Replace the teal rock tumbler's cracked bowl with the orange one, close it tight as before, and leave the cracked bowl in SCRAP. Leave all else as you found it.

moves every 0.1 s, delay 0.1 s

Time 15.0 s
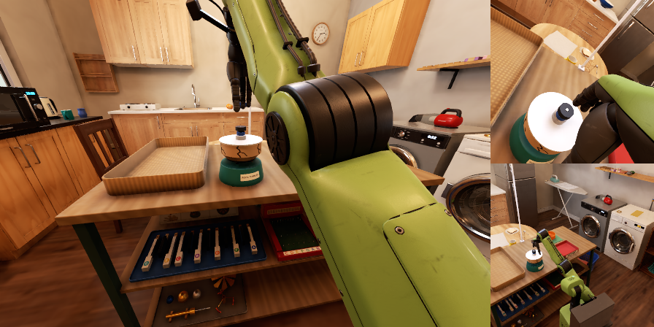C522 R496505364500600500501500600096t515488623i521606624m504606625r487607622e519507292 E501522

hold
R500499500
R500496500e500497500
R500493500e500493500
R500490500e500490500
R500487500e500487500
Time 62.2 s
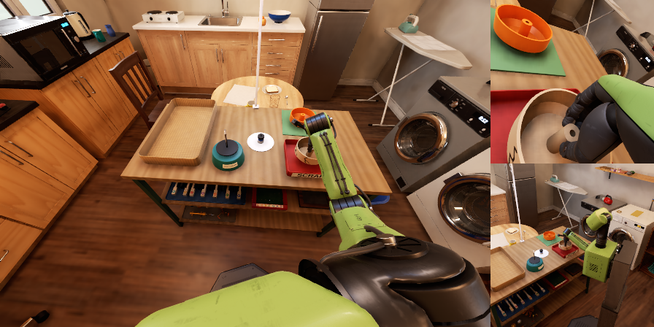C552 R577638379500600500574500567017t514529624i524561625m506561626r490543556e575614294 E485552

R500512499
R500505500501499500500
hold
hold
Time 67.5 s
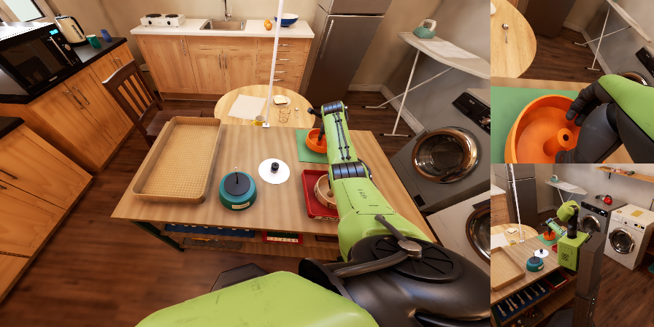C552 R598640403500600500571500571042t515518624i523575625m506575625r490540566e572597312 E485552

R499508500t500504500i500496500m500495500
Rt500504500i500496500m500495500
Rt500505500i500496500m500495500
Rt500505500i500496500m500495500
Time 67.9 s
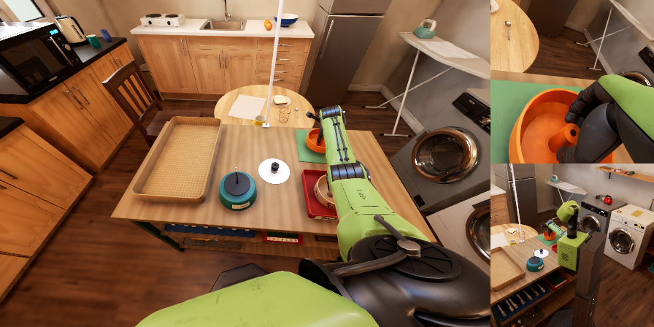C552 R598644404500600500570500571031t515523625i523570625m506568625r490540566e572597312 E485552

Rt500505500i500496500m500495500
Rt500505500i500496500m500495500
Rt500505500i500496500m500495500
Rt500500499i500496501m500501500
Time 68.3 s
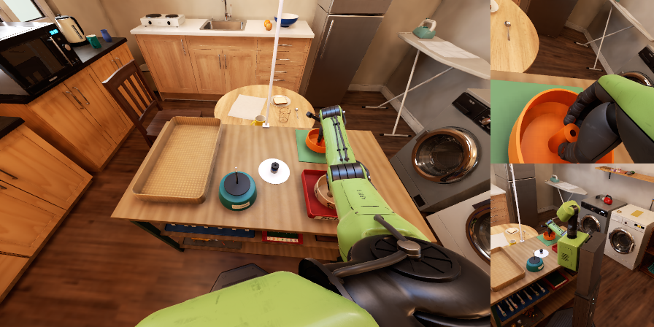C552 R598643404500600500570500571021t515527625i523565625m506563626r490540566e572597312 E485552

Rt500500499i500496500m500501499
Rt500504499i500500499m500498499
Rt501513497i500497498m500493498r500500499
Rt501520495i499494498m500490497r500500497
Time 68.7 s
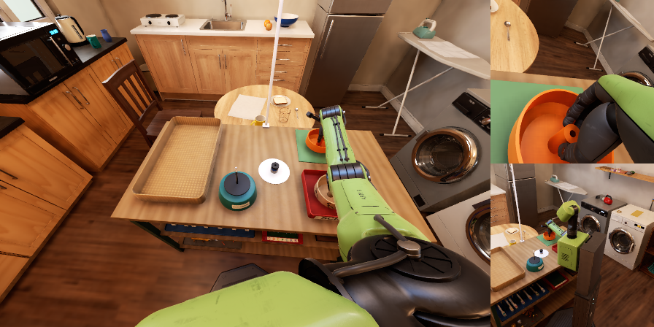C552 R598643403500600500570500571021t515527624i524563625m506563625r490540566e572597312 E485552

R500499500t501516496m500492497
R501499500t501517495i499493498m499491496r500500497
Rm499490496r500500497
R500499500t501517495i499492498
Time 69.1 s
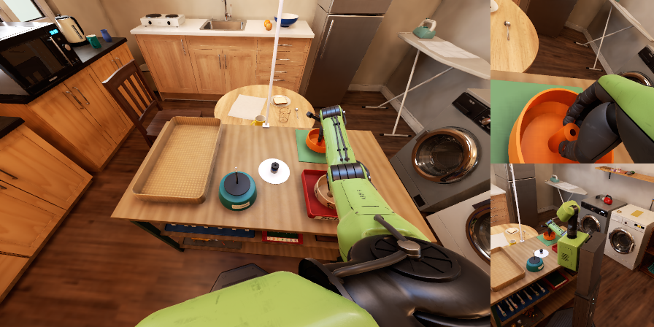C552 R598643403500600500570500571018t516530624i524563625m506562625r490541563e572597312 E485552

Rt501518495r500500497
hold
R499495500t501519494i498492497m500490496r500501497
R499488500r500501497
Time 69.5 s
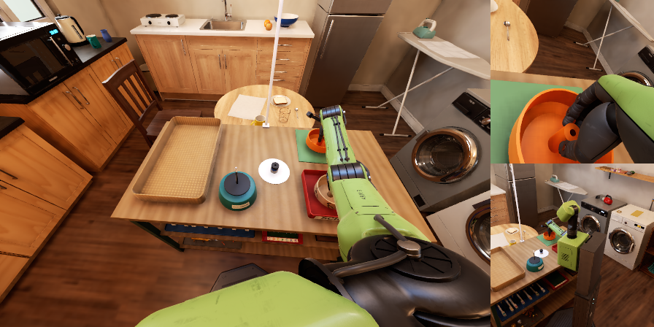C552 R598643403500600500570500571017t515530624i524563625m506562625r490541559e572597312 E485552

R500476500500501500500t502520494i498491497m500489496
R500463500501502500500r500501498
R494456499t502522493i499490497m499488495
R483457497500499500500t502523492m499487494r499501499
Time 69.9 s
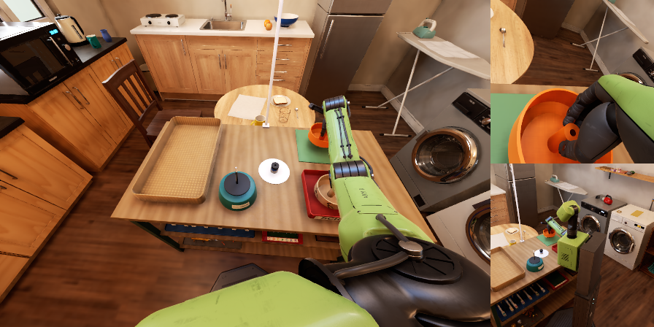C552 R598631404500600500572499569018t516530624i524563625m507562626r490542556e573596312 E485552

R470465494499496500500
R457477492499492500500
R450486491500489500500
R449488491500488500500
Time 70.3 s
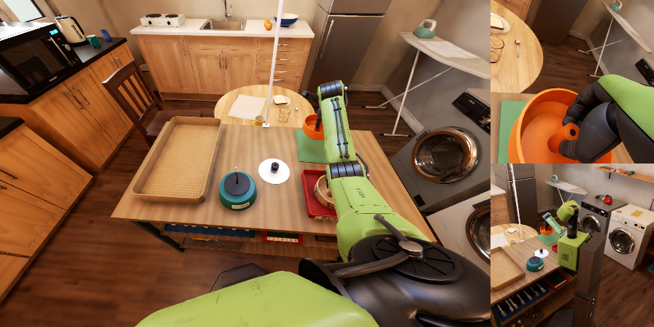C552 R583619401501600500566500575017t516530624i524562625m506562626r489543556e571596313 E485552

R449488491500487500500
R448488491499485500500
R448488491499484500500
R448487492500484500500
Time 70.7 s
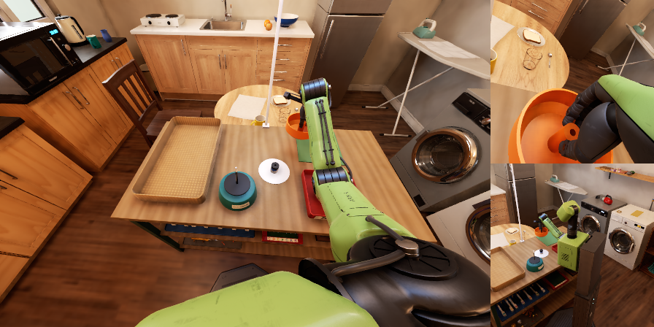C552 R562614397501600500549500587017t516530624i524562625m506562626r489543555e563602312 E485552

R448488492500483501500
R448488491500483500500
R449487491500482500500
R449488491500482500500
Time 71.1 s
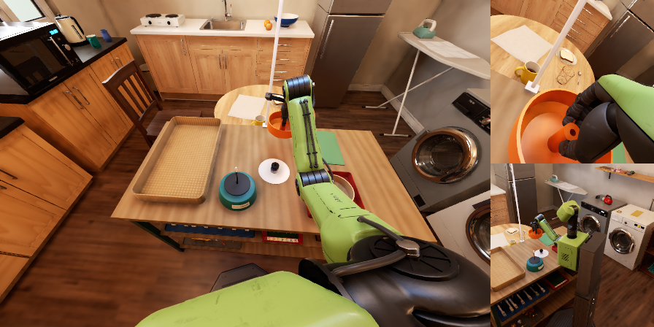C552 R540609393500600501525499597017t516530624i524562625m506562626r489543555e551605312 E485552

R449488491499482500500
R450488491499482500500
R450488491500482501500
R450489491500482501500
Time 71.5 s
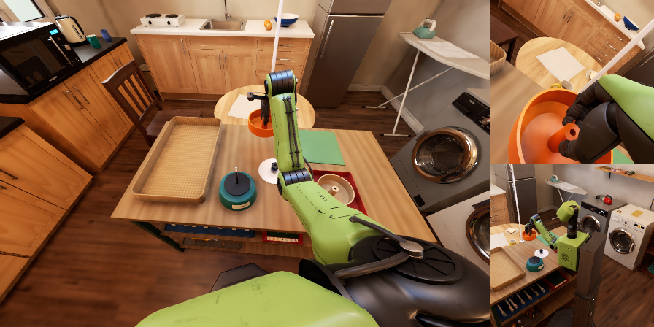C552 R519603389501600500498500600017t516530624i524562625m506562626r489543555e538605313 E485552

R450488491500482500500
R450487491500482500500
R450488491500483501500
R451488491500483501500
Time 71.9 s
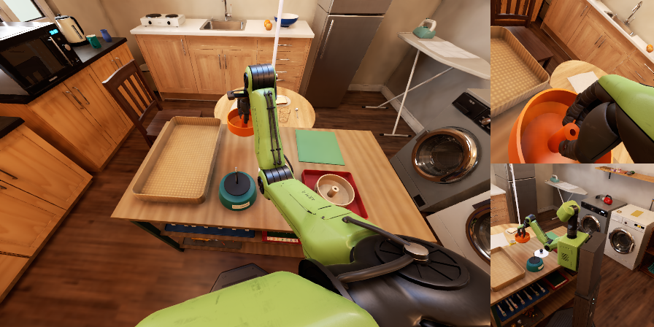C552 R498598385500600500471500596017t516530624i524562625m506562626r489543555e523602313 E485552

R457490491500486500500
R467492493500489500500
R480495495500493500500
R491497498
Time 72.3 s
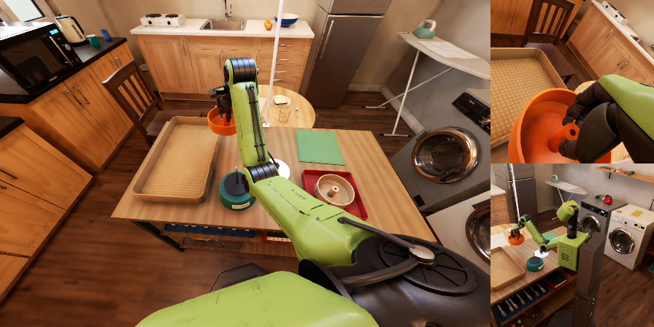C552 R482595382500600500453500588017t516530624i524562625m506562626r489543555e512597313 E485552

Rt502522492i497489496
hold
hold
B497500500
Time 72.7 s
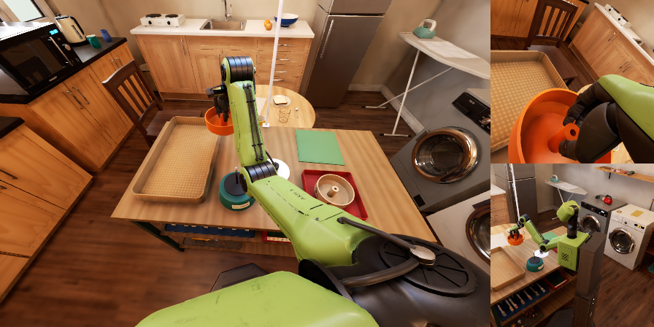C552 R480595382500600500452500588017t516530624i523562625m506562625r489543555e510597313 E485552

B487500500
B473500500
B459500500
B449500500
